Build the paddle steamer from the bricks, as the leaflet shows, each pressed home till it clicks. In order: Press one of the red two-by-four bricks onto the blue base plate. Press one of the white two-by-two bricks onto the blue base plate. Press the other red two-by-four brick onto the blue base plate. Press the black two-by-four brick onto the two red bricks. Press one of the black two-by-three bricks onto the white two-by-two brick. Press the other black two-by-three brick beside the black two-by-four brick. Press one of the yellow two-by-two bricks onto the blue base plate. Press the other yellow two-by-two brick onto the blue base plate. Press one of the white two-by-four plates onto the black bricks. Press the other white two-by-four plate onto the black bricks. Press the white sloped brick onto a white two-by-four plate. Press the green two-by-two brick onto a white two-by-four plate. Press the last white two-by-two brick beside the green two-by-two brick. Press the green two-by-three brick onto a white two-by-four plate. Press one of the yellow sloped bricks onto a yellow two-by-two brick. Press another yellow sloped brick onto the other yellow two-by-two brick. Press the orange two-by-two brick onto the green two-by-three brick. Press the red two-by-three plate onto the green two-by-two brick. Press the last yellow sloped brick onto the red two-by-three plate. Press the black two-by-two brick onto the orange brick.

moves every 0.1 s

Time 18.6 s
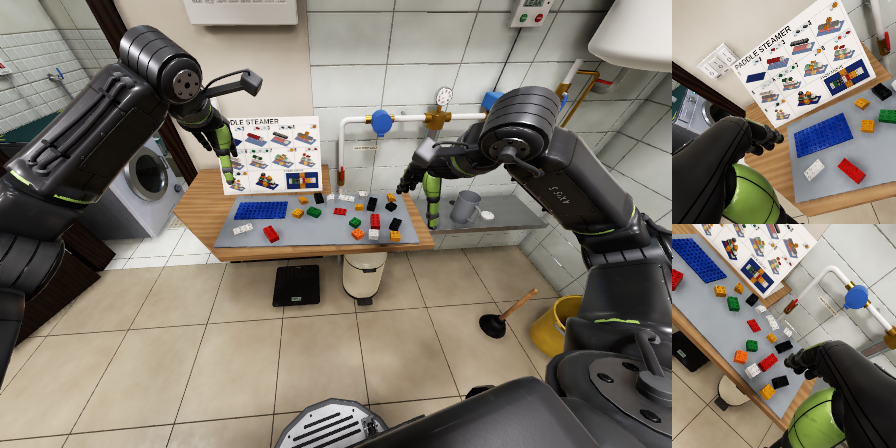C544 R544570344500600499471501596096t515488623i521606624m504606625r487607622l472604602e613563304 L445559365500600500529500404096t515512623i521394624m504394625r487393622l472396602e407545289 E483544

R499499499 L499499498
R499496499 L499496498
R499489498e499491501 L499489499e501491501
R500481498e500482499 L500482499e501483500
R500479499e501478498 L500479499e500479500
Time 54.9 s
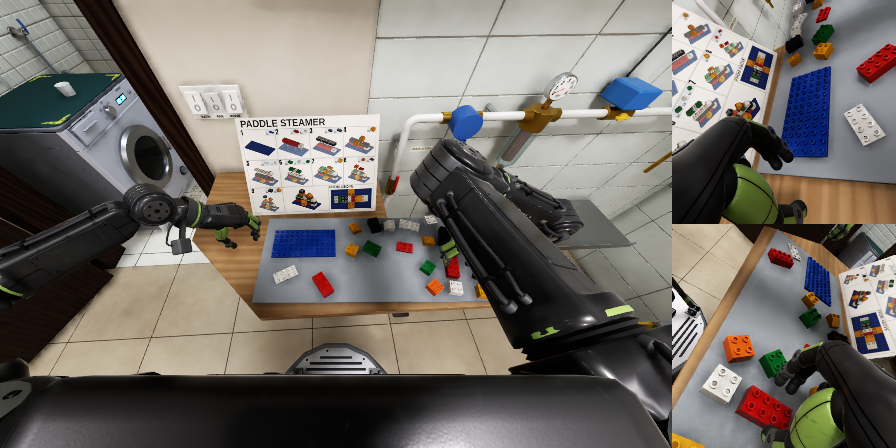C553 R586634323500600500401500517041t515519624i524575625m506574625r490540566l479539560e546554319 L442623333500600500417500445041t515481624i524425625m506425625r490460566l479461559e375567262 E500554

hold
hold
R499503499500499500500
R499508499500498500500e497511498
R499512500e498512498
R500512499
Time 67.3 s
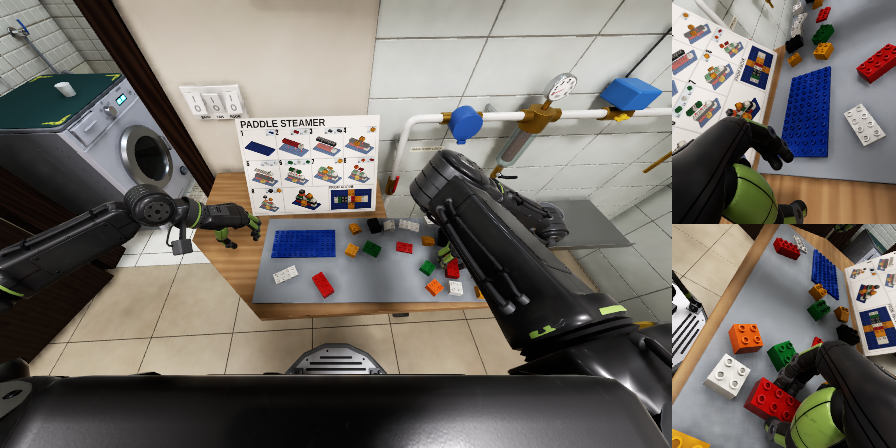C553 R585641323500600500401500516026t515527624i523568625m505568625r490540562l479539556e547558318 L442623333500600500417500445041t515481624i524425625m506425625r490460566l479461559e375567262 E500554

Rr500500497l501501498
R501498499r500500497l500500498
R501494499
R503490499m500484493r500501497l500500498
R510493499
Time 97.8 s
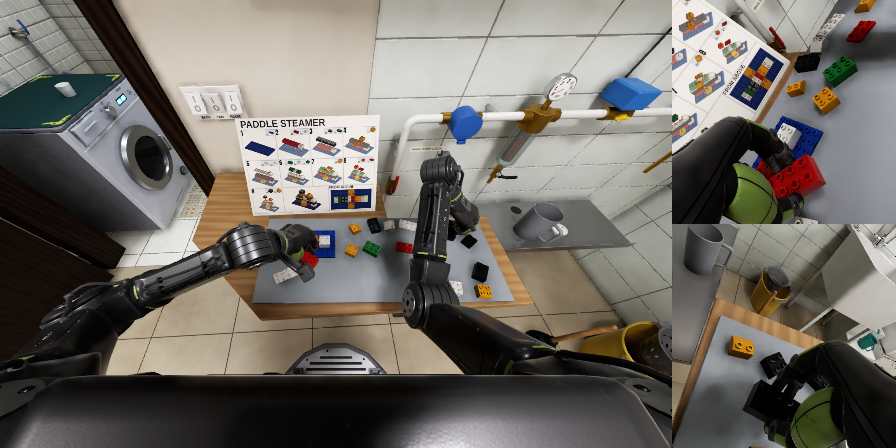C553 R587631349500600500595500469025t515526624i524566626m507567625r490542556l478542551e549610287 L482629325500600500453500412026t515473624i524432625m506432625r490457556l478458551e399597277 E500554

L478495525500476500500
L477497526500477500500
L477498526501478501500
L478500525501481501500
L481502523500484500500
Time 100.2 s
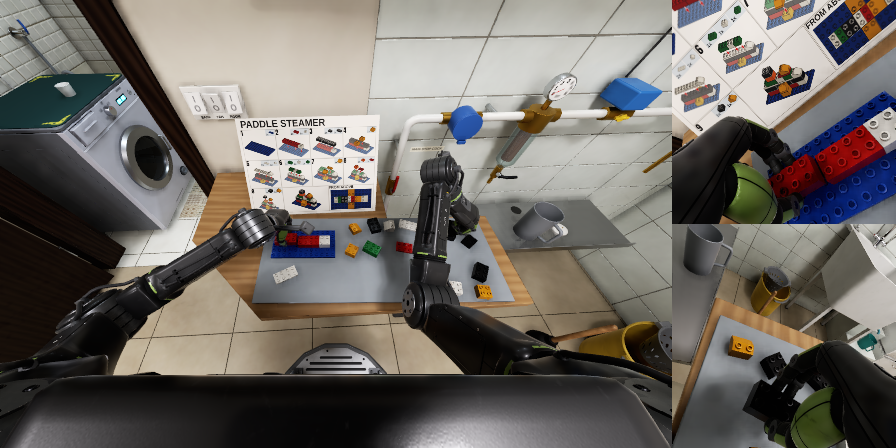C553 R587631349500600500595500469025t515526624i524566626m507567625r490543556l478542551e549610287 L466636343500600500501500400026t515473624i524432625m506432625r490457556l478458551e402600277 E500554

L502506499
L501504499
hold
L500500499
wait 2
L500503499
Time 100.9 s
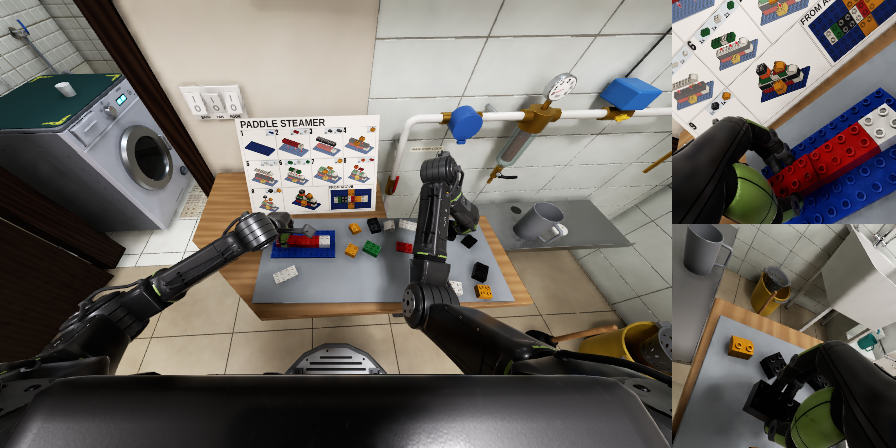C553 R587631349500600500595500469025t515526624i524566626m507567625r490543556l478542551e549610287 L467638343500600500501500400026t515473624i524432625m506432625r490457556l478458551e403601276 E500554

L500506499
L500510499
L500514499
L500516499
Rt505533487r500501500 L500516499
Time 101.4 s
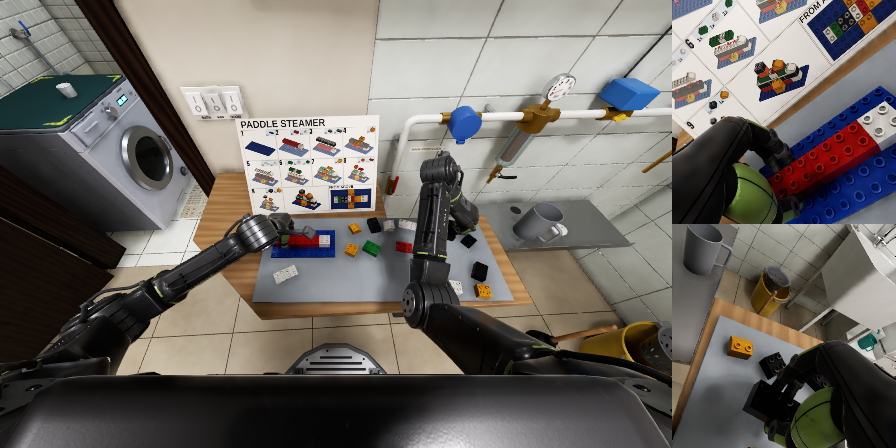C553 R587631349500600500595500469025t515526624i524566626m507567625r490543556l478542551e549610288 L467640344501600501501501400025t515474624i524434624m506433624r490457556l478458551e403602276 E500554

L500516498
L499514498
L499509498
L499504498
L500503498
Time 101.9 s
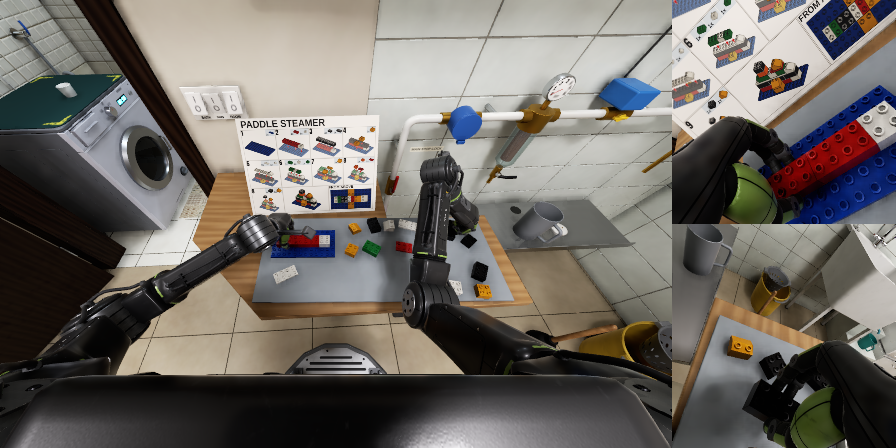C553 R587631349500600500595500469025t516526624i524566626m507567625r490543556l478542551e549610287 L467640344500600500501500400025t515474624i524434624m506433624r490457556l478458551e403602276 E500554

hold
hold
R494494499500499500500e492498501 L500502498t502474491i498511497m500511496
R486490499500498500500e485497501 L500501498t501491498i499504499m500504499
R475491498500493500500e482500495 L500500498t500501500i500499500m500499500
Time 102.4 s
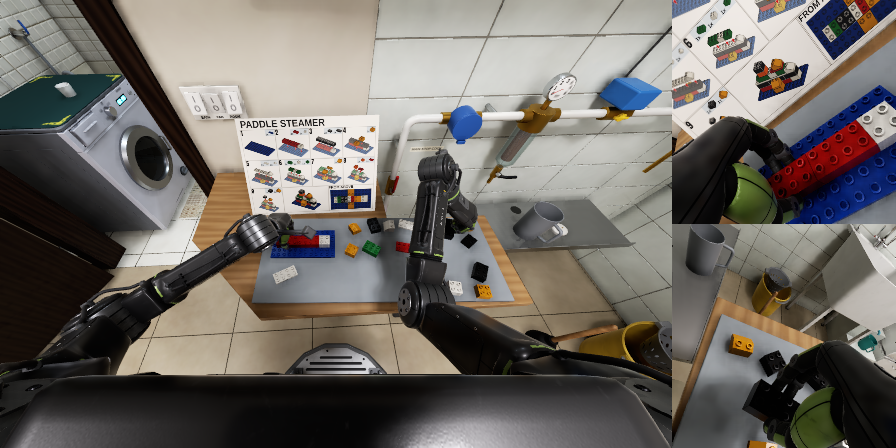C553 R584629349500600500596500471025t516526624i524566626m507567625r490543556l478542551e546610287 L466640343500600500501500400026t515474624i524433625m506433624r490457556l478458551e403602276 E500554

R466495497500487500500e484505488 L500498498t500503500i500497500m500497500
R461497497500483500500e487508484 L500493498500503500500t500505500i500495500m500495500e495494503
R471498497500486500500e492506488 L499488499500506500500t500507500i500492500m500493500r500500503l500501504
R487499498 L500489500t500505500m500495501r500501504l500501503
Lt500502500i500498501m500498501r500502507l501502506
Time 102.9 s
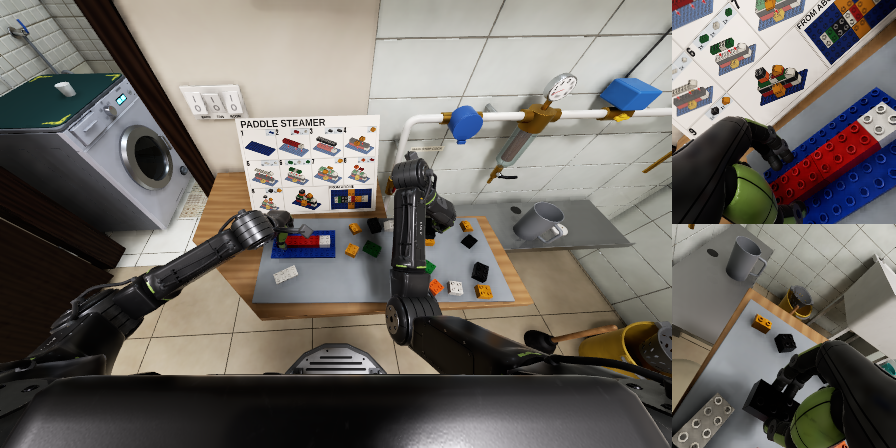C553 R569627348500600500600500492025t516526624i524566626m507567625r490543556l478542551e541612281 L466637343500600500496500400042t515482624i524425625m506425625r490458558l478459553e401599277 E500554

Lr500501504l500500503
Lr500500504l500500503
L500499499r500500502l500500502
Lr500500502
Lr500500502
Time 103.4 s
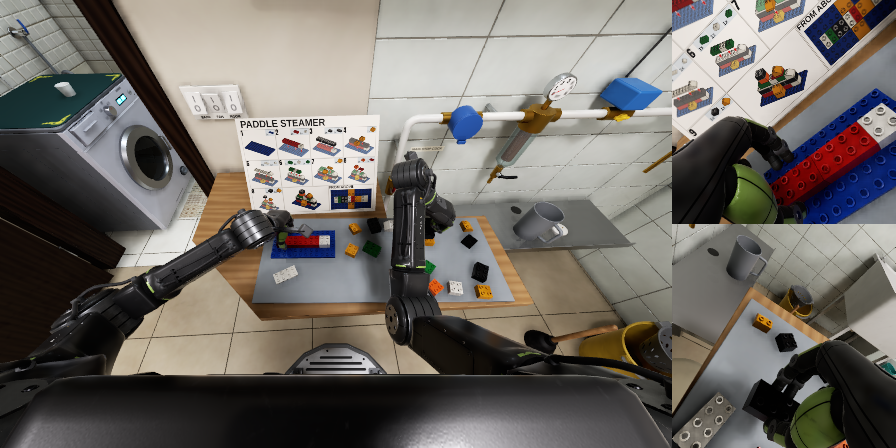C553 R569628348500600500600500492025t516526624i524566626m507567625r490543556l478542551e540612281 L466637343500600500496500400041t515482624i524425626m506426625r490459565l478460558e401599277 E500554

L500499499l501500501
Lr500501501
Lr500501501
Ll500501501
hold
L500496499501502500500
L500489499501504500500
L500487499500504500500
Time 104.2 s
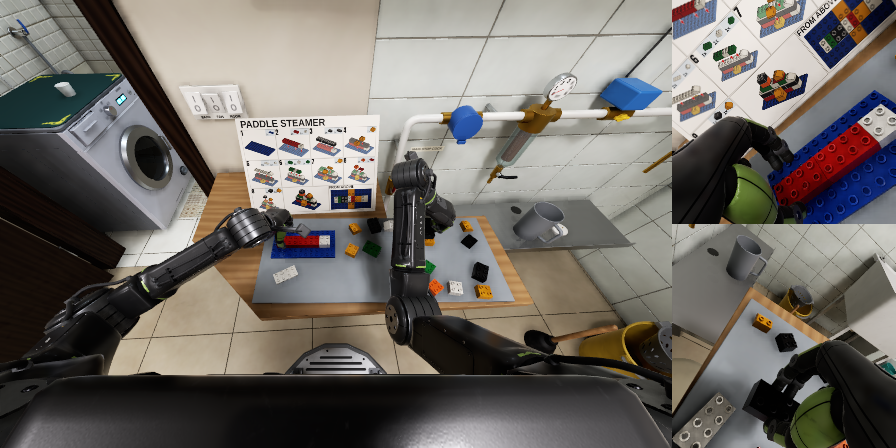C553 R569628348500600500600500492025t516526624i524566626m507567625r490543556l478542551e540612281 L466634343501600501492501400041t515482624i524425626m506426625r490460566l479461560e400598277 E500554

hold
hold
Rt503533487
hold
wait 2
L501499499
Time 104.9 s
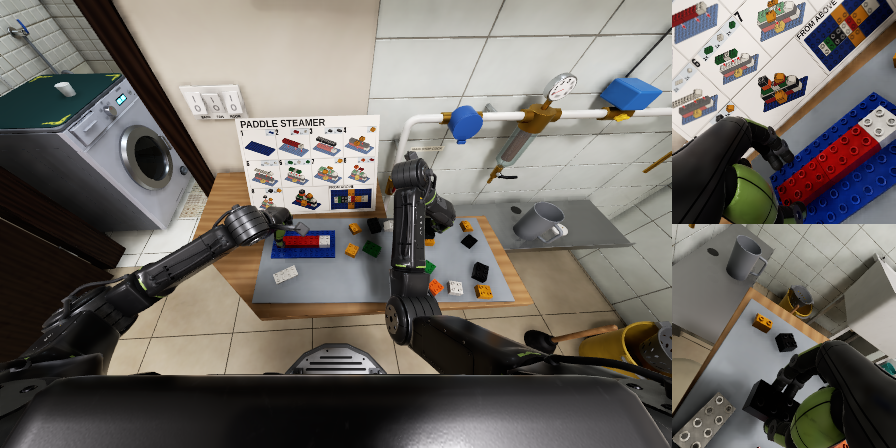C553 R569628348500600500600500492025t515526624i524566626m507567625r490543556l478542551e540612281 L466634343500600500491500400041t515482624i524425626m506426625r490460566l479461560e400597277 E500554

hold
hold
R500497499500494500500e506503497 L500493499500504501500
R498495499500487500500e512506494 L499486499500509501500
R494495498500480500500e520510490 L495481500500517500500
R490496498500474500500e528512488 L490480500500524500500
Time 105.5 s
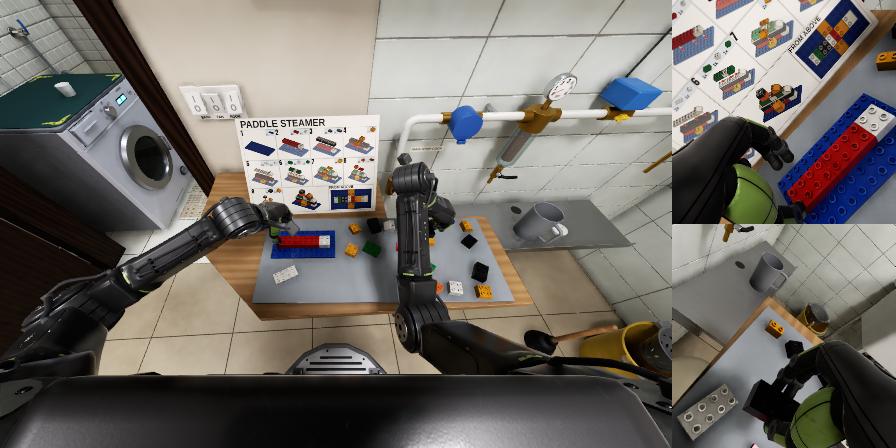C553 R567626348500600500599500514025t515526624i524566626m507567625r490543556l478542551e545615279 L464628343500600500473500404041t515482624i524425626m506426625r490460566l479461560e396593277 E500554

R486497498500469500500e534511487 L485482500500529500500
R483497498500467500500e528509485 L482485501499532500500
R480499498500467500500e518507485 L479488501499533500500
R478500498500467501500 L477491501500533500500
R475499498500468501500 L476494501500533500500
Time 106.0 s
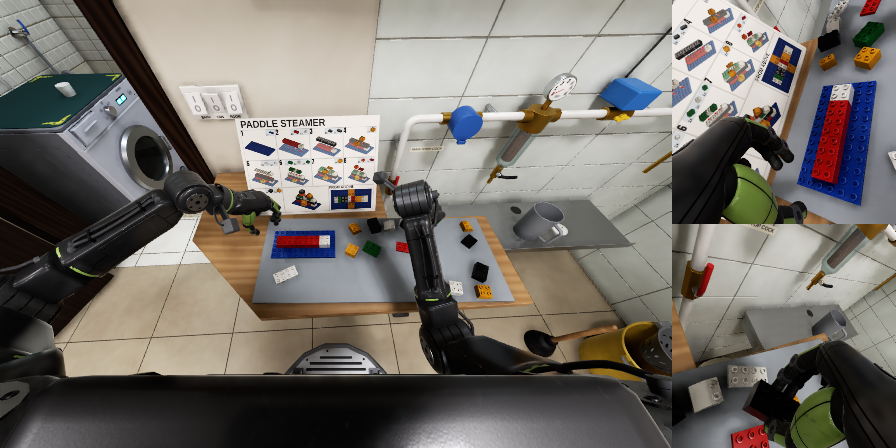C553 R557626347500600500577500564025t515526624i524566626m507567625r490543556l478542551e558620271 L455622344499600500428499431041t515482624i524425626m506426625r490460566l479461560e384579274 E500554

R473499498501469500500 L477496501500532500500
R469499498501471500500 L478497501500530500500
R466499498500473500500e513500500 L479499500500526500500
R462499497500476501500e522495509 L486502500500518500500
R458499497500478501500e524491516 L492505500500510500500
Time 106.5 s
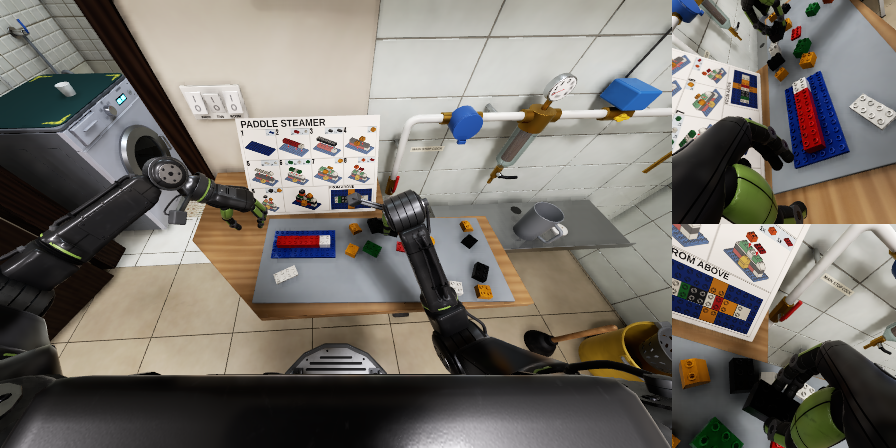C553 R537626346501600500530500595025t515526624i524566626m507567625r490543556l478542551e565620270 L443622345500600500403500474041t515482624i524425626m506426625r490460566l479461560e383576276 E500554

R454498497500482501500e517488522 L498503499500505500500
R452499497500485501500e510486526
R449499496500489501500e502484529
R448499496500492500500e489486527 L500499499
R447499497500493500500e473491520
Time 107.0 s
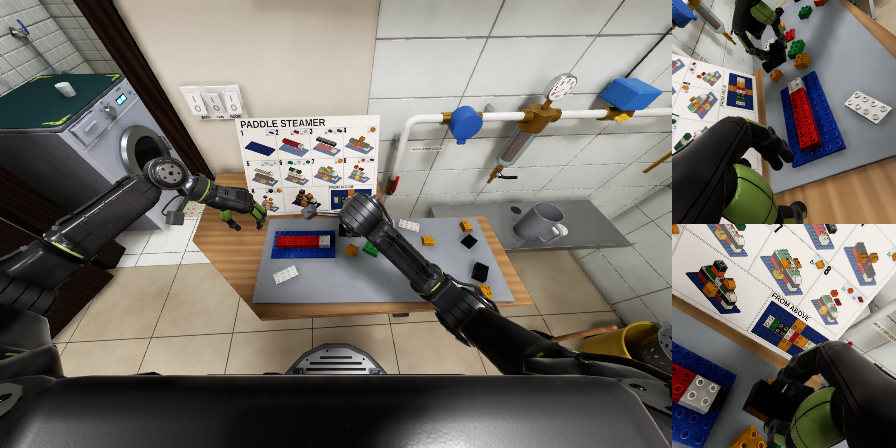C553 R509626344501600500506500600025t515526624i524566626m507567625r490543556l478542551e567613283 L442623345500600500403500477041t515482624i524425626m506426625r490460566l479461560e384576276 E500554

R447499497500495501500e464495513
R446498496500496501500e461494511
R447498496e466487516
R453503496501498501500e475482519
R461508497e482482518
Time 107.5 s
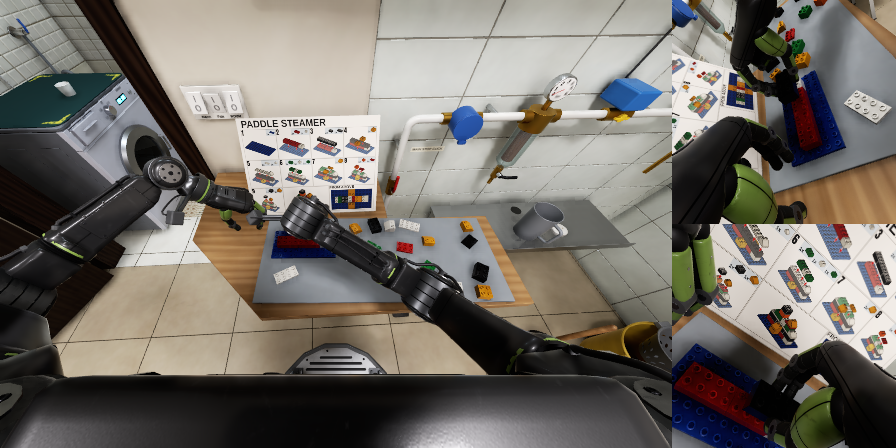C553 R482627343500600500500500600025t515526624i524566626m507567625r490543556l478542551e550607291 L442623345500600500403500477041t515482624i524425626m506426625r490460566l479461560e384576276 E500554

R477512498e492487513
R493513499e502493509
R502508500
R502502499
hold
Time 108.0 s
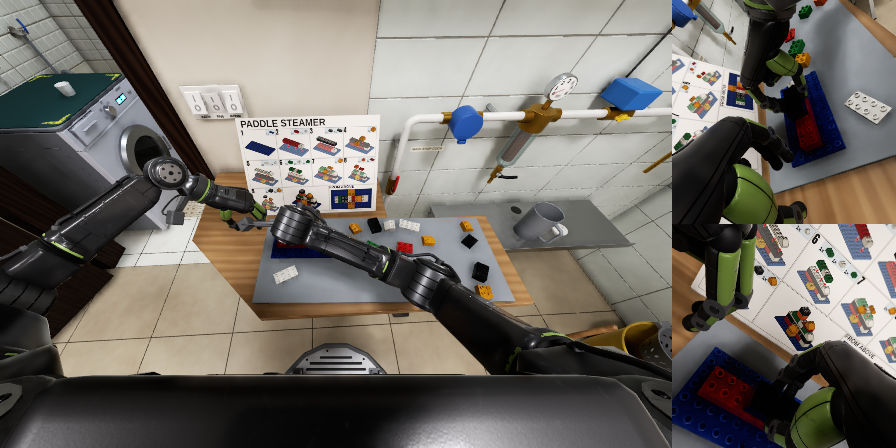C553 R478632343500600500500500600025t515526624i524566626m507567625r490543556l478542551e549603295 L442623345500600500403500477041t515482624i524425626m506426625r490460566l479461560e384576276 E500554

hold
R501500500500499500500e502497503
R502502500e504495505
R502504500500499500500e504495505
R501504499e503496504
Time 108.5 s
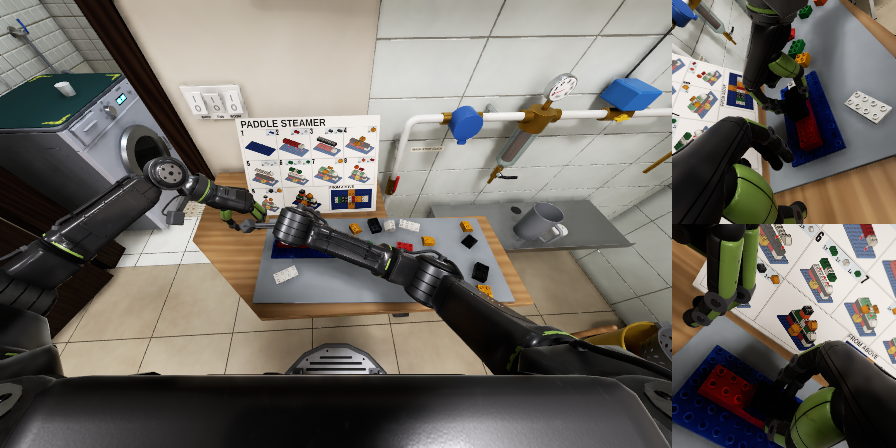C553 R478633343500600500499500600025t515526624i524566626m507567625r490543556l478542551e551602296 L442623345500600500403500477041t515482624i524425626m506426625r490460566l479461560e384576276 E500554

R501502499
hold
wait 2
R501499498500501500500
R502499499
R502500500
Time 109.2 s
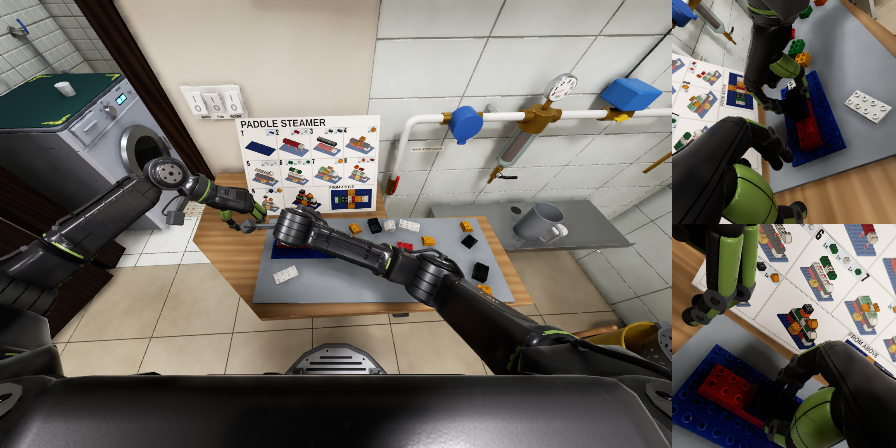C553 R478634343500600500500500600025t515526624i524566626m507567625r490543556l478542551e551602297 L442623345500600500403500477041t515482624i524425626m506426625r490460566l479461560e384576276 E500554

R501500499e500497503
R499500499e500495505
Re501494506
R501501499500499500500
R501506499
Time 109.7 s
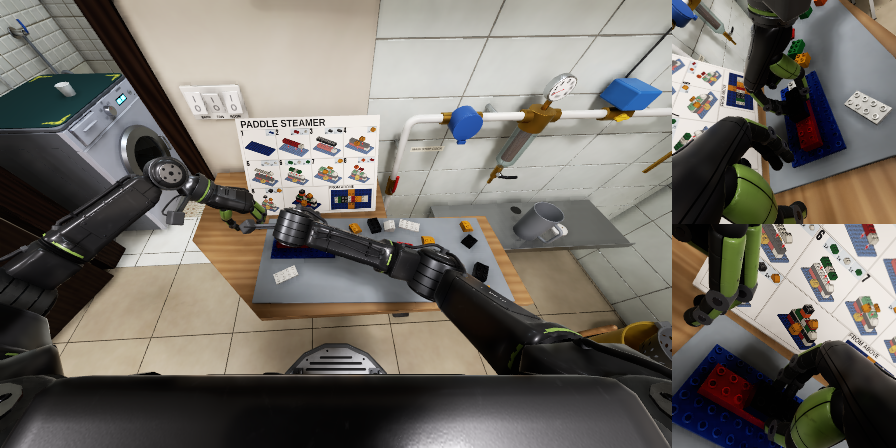C553 R478634343500600500499500600025t515526624i524566626m507567625r490543556l478542551e552600299 L442623345500600500403500477041t515482624i524425626m506426625r490460566l479461560e384576276 E500554

R501511499
R501515499
R502519499e501503498
R502518499
R503513499
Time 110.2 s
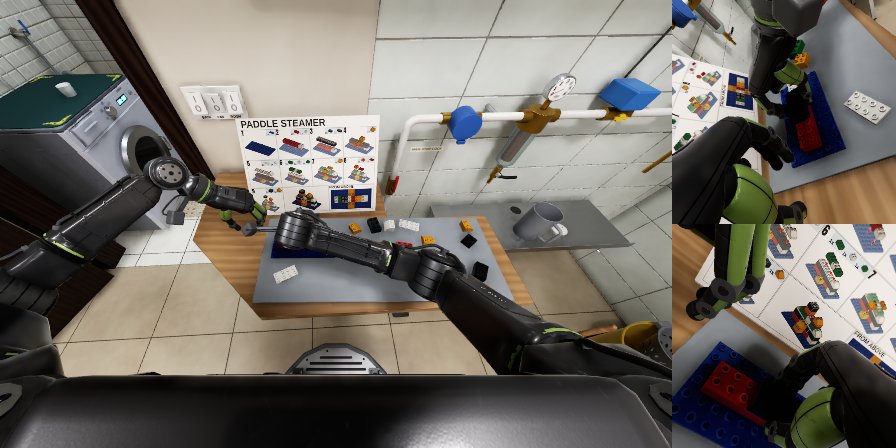C553 R477637344499600501499499600025t515525624i524565625m506566624r490543556l478542551e552600299 L442623345500600500403500477041t515482624i524425626m506426625r490460566l479461560e384576277 E500554

R502505498
R502500498
R502499498
hold
hold
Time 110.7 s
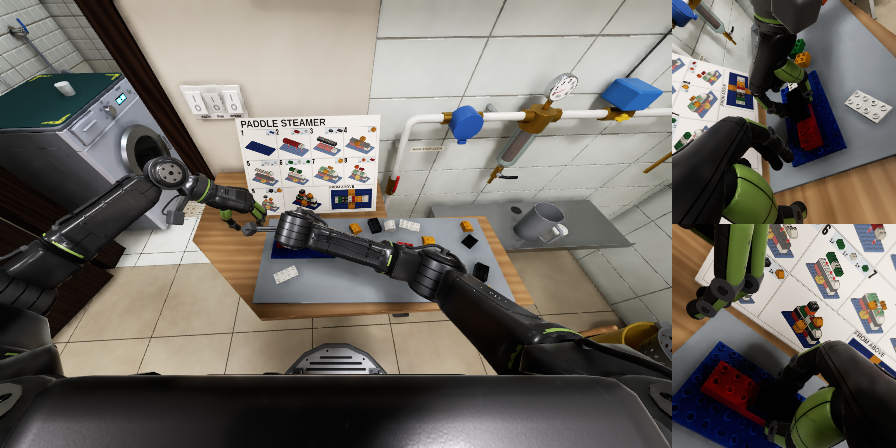C553 R478636343500600500499500600025t515525624i524566625m507566624r490543556l478542551e552600299 L442623345500600500403500477041t515482624i524425626m506426625r490460566l479461560e384576276 E500554

Rt503526492i498487496m499488496 Li500501500
Rt501509498i499495499m500496499 Lt501493499i500504499m500503499r500500499l500500499
Rt500499500i500501500m500501500 Lt500497500i500502500m500502500r499500500l500499500
Rt500497500i500503500m500503500 Lt501492499i499505499m500504499r500500499l500499499
Rt500495500i500505500m500505500 Lt500502500i500499500m500499500r500499500l501500500
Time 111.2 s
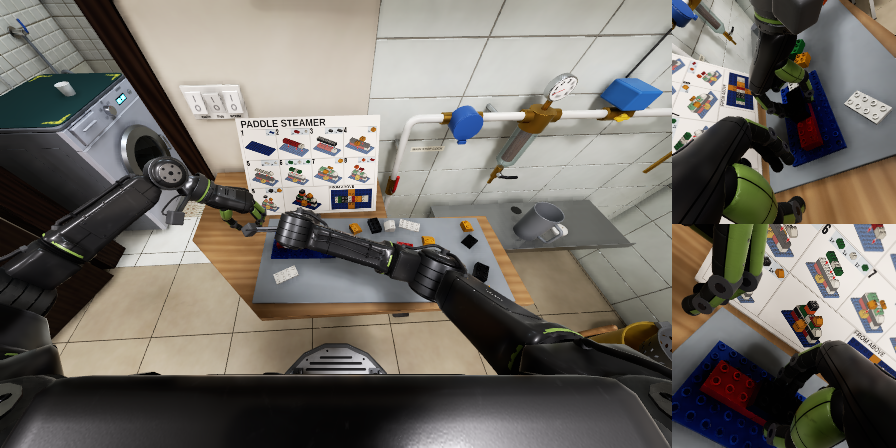C553 R478636343500600500499500600031t515523624i524569626m507569625r490543556l478542551e552600299 L442623345500600500403500477032t516476624i523430625m506429625r490460566l478461559e384576276 E500554

Rt500493500i500508500m500509500r500498503l500499504 Lt500502500i500499500m500499500
Rt500495500m500506500r500499503l500499503 Lt499503501m500499501r500500501
Rt500498500i500503500m500502500r500498507l501498505
Rt500501500r500500504l500500503
R501498500r500500504l500501503
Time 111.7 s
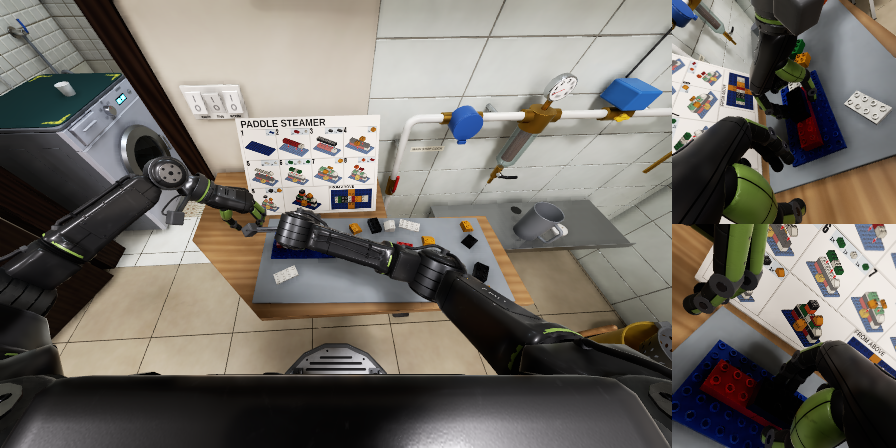C553 R478636343500600500499500600042t515518624i524575626m507575625r490541562l478540556e552600299 L442623345500600500403500477036t515479624i524428625m506428626r490460566l479461559e384576276 E500554

R501496500r500500502l500500503
R501489499r500500502l500500502
R502481498 L502498499
R512476497500499500500r500499501l501499501 L508495500
R525477495500498500500r500499501 L517493502
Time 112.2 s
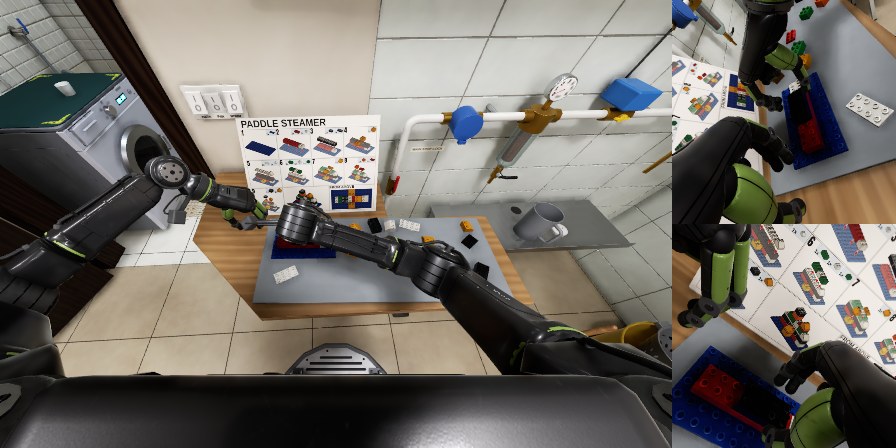C553 R482628342500600500498500600041t515519624i524575626m507574625r490541565l478540559e554599300 L444622345500600500403500476036t515479624i524428625m506428626r490460566l479461559e385576276 E500554

R539485492500495500500r500499501 L532494504
R549494490500491500500e553500495 L544497505
R553499489500489500500r500500501e560498490 L551498506
R553500489499488500500e561495485 L554498507
R552499490499487500500e560491481 L555499507
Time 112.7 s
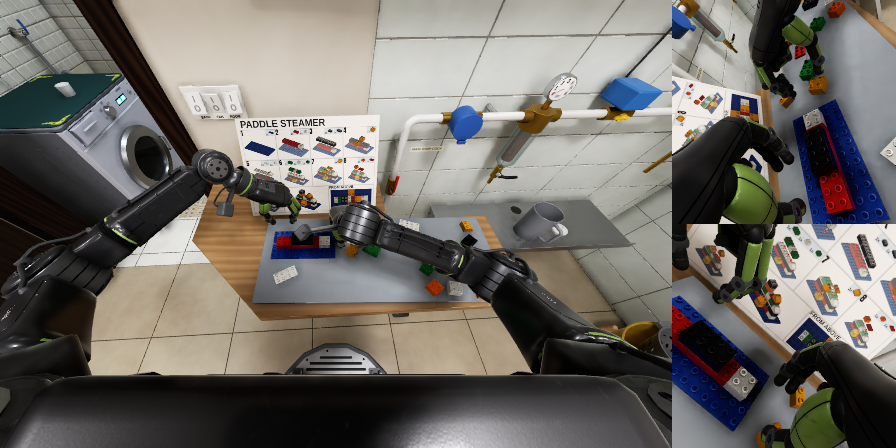C553 R507626337500600500480500598041t515519624i524575626m507574625r490540566l479539559e581598296 L468621349500600500403500477036t515479624i524428625m506428626r490460566l479461559e395581288 E500554

R551499490500487500500e560487477 L555500507
R551499489500487500500e559482473 L555499507
R551499489500487500500e557477470 L554499507
R551499490500486500500 L554499507
R551500490500486500500 L554500507
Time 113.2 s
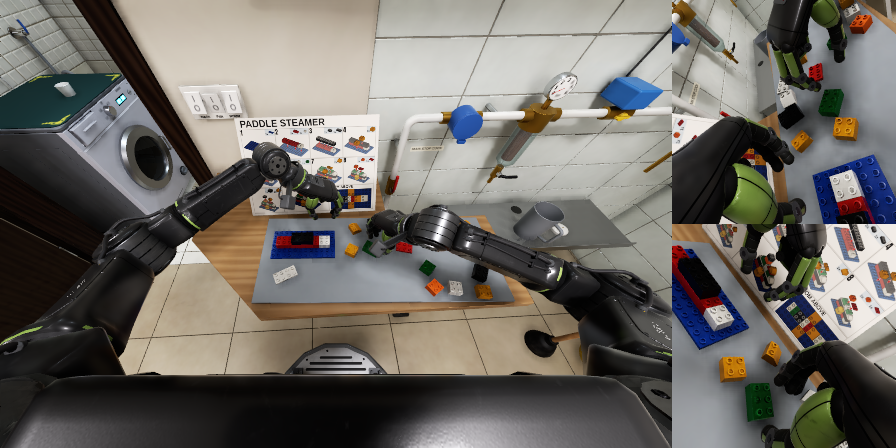C553 R534626332500600501456499590041t515519624i524575626m507574625r490540566l479539559e612587281 L498621353499600500403499477036t515479624i524428625m506428626r490460566l479461559e414584302 E500554

R551499490500486499500 L555502507
R550499490499486499500 L554504507
R550499490499486500500 L553507506
R550500489500486500500 L550511507
R550499489500486500500 L544517506
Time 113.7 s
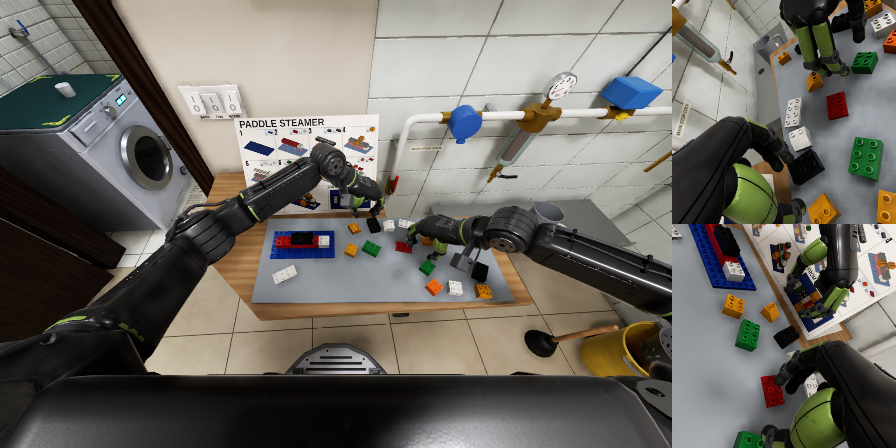C553 R561626327500600500434500575041t515519624i524575626m507574625r490540566l479539559e631566260 L526626357499600500403499477036t515479624i524428625m506428626r490460566l479461559e440584310 E500554

R550499489500486500500 L535521504
R550499490500487500500 L520520502
R549500490500487500500 L508516501
R549501490500487500500 L500508500
R549503489500488500500 L499502499
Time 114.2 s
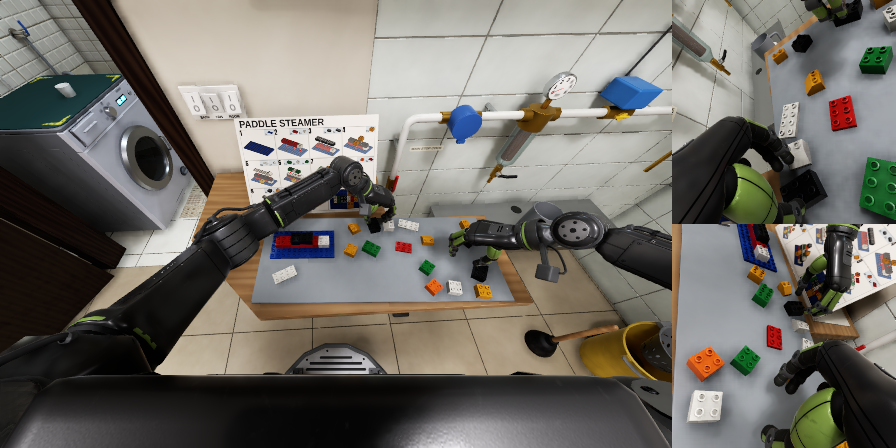C553 R589627322500600500418500558041t515519624i524575626m507574625r490540566l479539559e636550247 L534634359499600500403500477036t515479624i524428625m506428626r490460566l479461559e451586309 E500554

R545508490500490500500 L499499499
R538513491500492500500
R524515494500495499500
R510513497
R502507498
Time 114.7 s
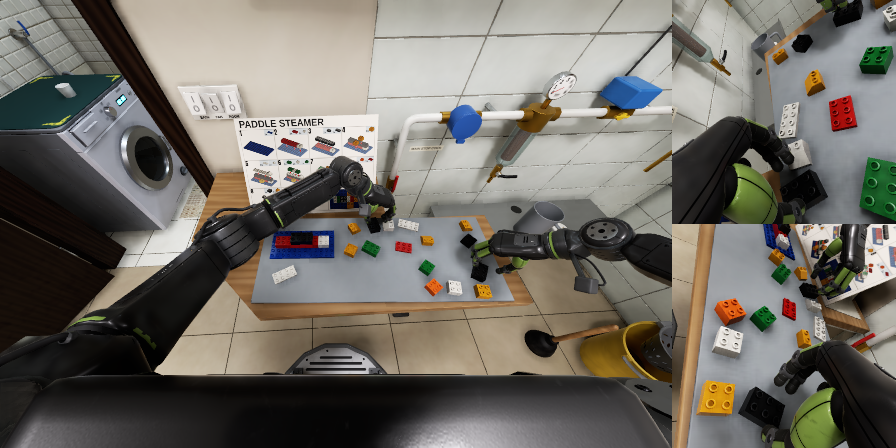C553 R603634319500600500413500550041t515519624i524575626m507574625r490540566l479539559e636549245 L534634359500600500403500477036t515479624i524428625m506428626r490460566l479461559e451586309 E500554

hold
R499499499
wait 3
R498499499 L498499499
R497498499 L498498499
hold
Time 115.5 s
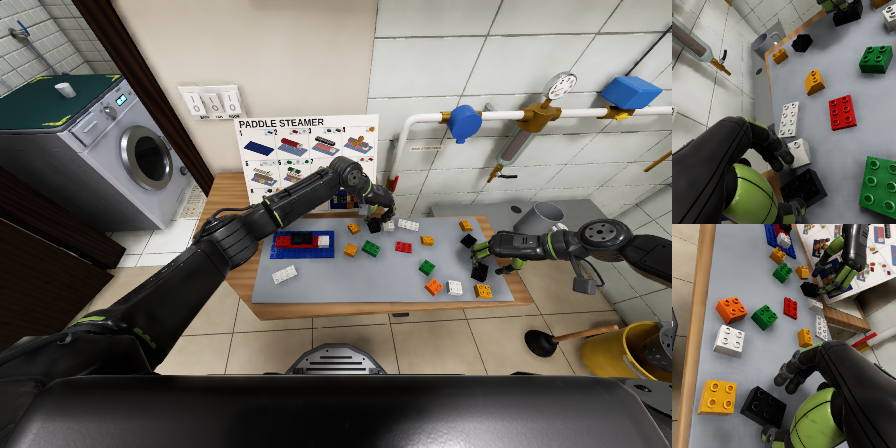C553 R603634319500600500413500550041t515519624i524575626m507574625r490540566l479539559e636549245 L534634359500600500403500477036t515479624i524428625m506428626r490460566l479461559e451586309 E500554

hold
hold
R498503500500499500500 L497501501500499500500
R497508500 L495504502
R498511499 L495509501
R499511499 L498513500
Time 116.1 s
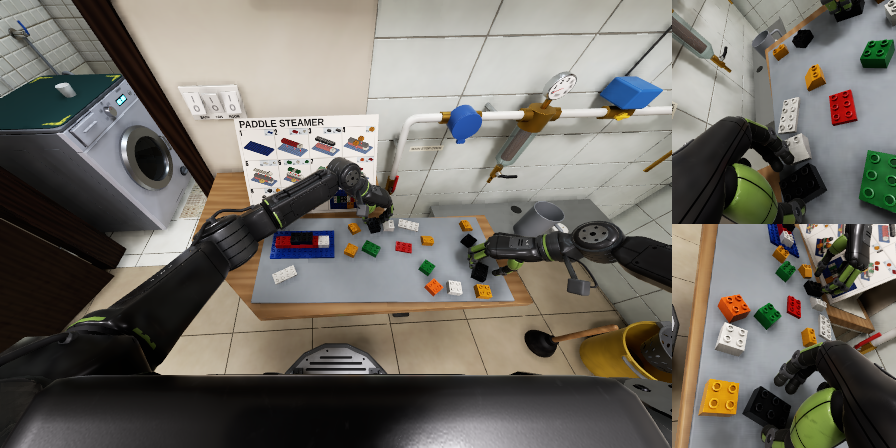C553 R603637319500600500413500549041t515519624i524575626m507574625r490540566l479539559e636551247 L533636359500600500403500476036t515479624i524428625m506428626r490460566l479461559e450587309 E500554

R499509499 L499512499
R499506499 L499508498
R499502499
L499500499
hold
hold
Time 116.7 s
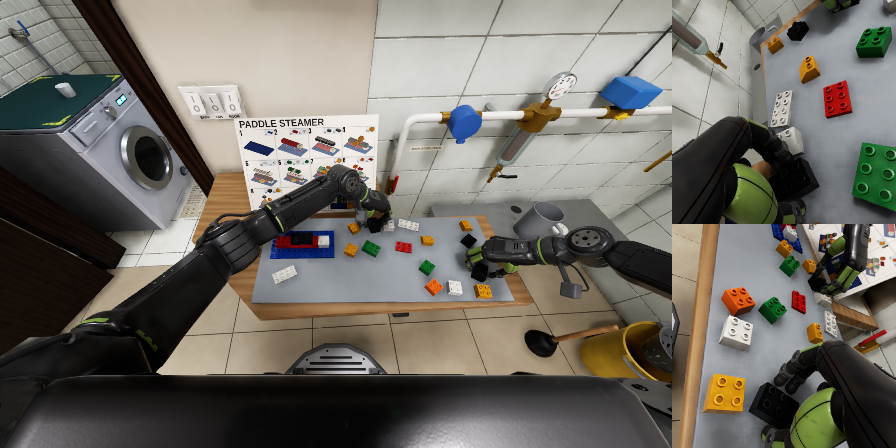C553 R603640319500600500413500549041t515519624i524575626m507574625r490540566l479539559e635553247 L533641359500600500403500476036t515479624i524428625m506428626r490460566l479461559e451588308 E500554

Rt500506500i500493500m500495500 Lt500494500i500505500m500506500
Rt500512500i500487500m500489500 Li500510500
Rt500512500m500489500 Lt500494500m500506500
Rt500501500i499496499m500495500 Lt501494499i500501500m500503499r500500499
Rt501512497i498493498m499496498r500500499 Lt502480494i499505497m500508496r500500497l500500498
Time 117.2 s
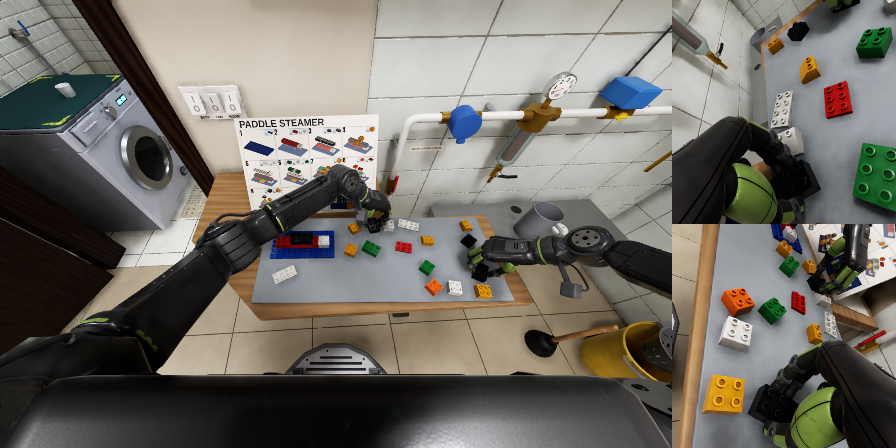C553 R603640319500600500413500549028t515523625i524566626m507567626r490540566l479539559e635553248 L533640359500600500403500476028t515476625i524432626m506432626r490460566l479461559e451588308 E500554

Rt503525491i498488495m499491495r500500497l500500498 Lt504468489i498512496m499513494l500500497
Rt504536486i498483494m499487494l501500497 Lt504466487i498516495m499516493r500500497
Rt504534487m499486494r500500497 Li498517495m499517493r500500497l501500497
Ri497481494m499484494r500500497l501501497 Lr500500497
Rr500500497 Lr500500497l501499498
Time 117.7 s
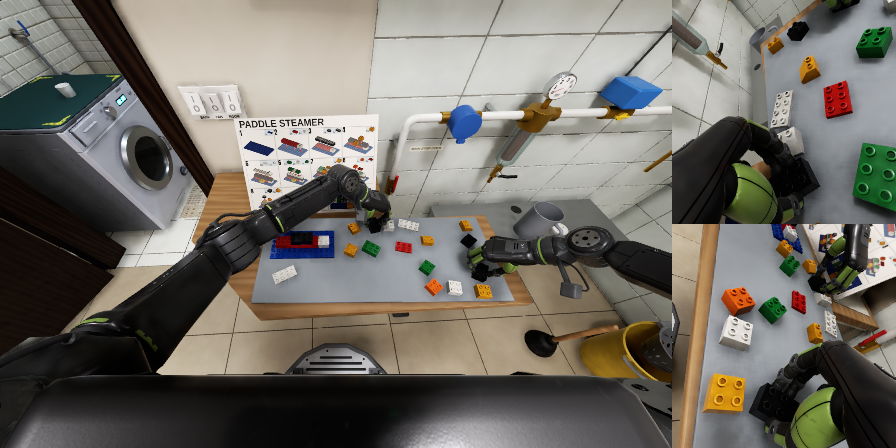C553 R603640319500600500413500549025t515526624i524567625m506567625r490540562l479540555e635553247 L533641359500600500403500476026t515473624i524432625m507432625r490460561l479461555e451588308 E500554

Rr500500497l500500498 L499497499r500500497l500500498
R499494499r500500497l500500498 L498492499500497500500
R499488499 L497485498500494500500r500499497l500500498e492494503
R499482499m500485494r500501497l500501498 L492478496500488500500
R499478499 L486475494501482500500
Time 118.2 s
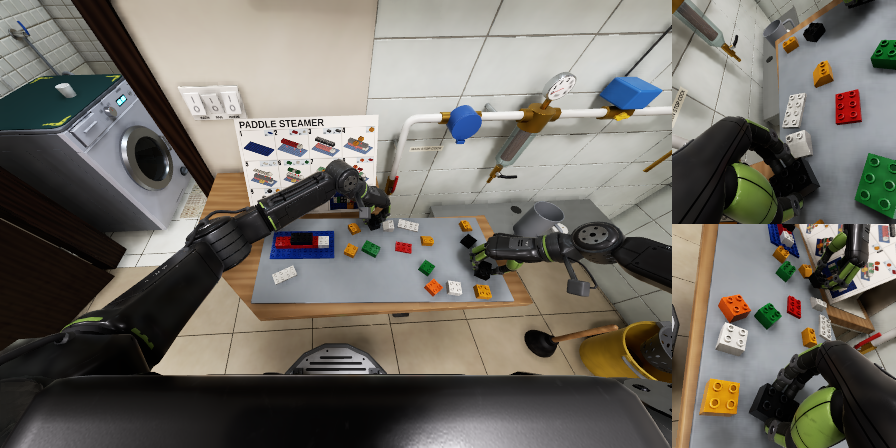C553 R603636319500600500413500549025t515526624i524566626m506567625r491541558l479540552e635551246 L530634358499600500407500463026t515473624i524432625m507432625r491459557l479460552e447587308 E500554

R498481499 L480477491500478500500r499499499l500499499
R499485499r499501499l500501499 L475481489500475500500
L473485489500473500500
L473489488500473499500t503468487r500498499l500499499
R500499500r500502499 L473491488500473499500
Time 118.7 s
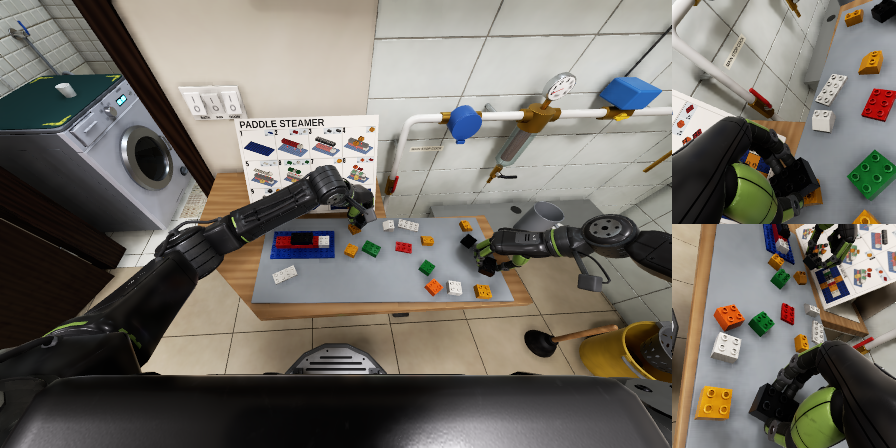C553 R603631319500600500413500549025t515526624i524566626m507567625r490542556l478542551e636548245 L518626353500600501434500425026t515473624i524432625m507432625r490458556l478459551e433590305 E500554

L472493488500473500500
L472494488500473500500
L471496487500473500500
L470498486499474500500
L469499487499475500500
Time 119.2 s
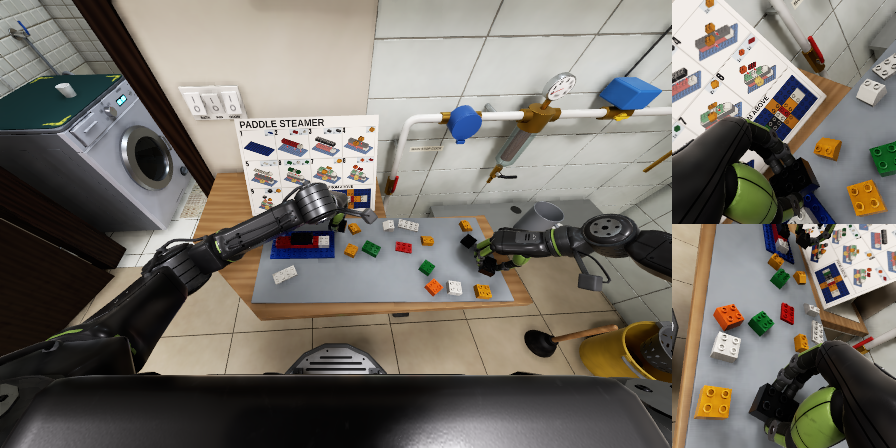C553 R603631319500600500413500549025t515526624i524566626m507567625r490543556l478542551e636548245 L502624347500600501478501403025t515473624i524432625m507432625r490457556l478459551e426596299 E500554

L470501487500478501500
L473503488500482501500
L482508492499489500500
L492511496e496502496
L498508499
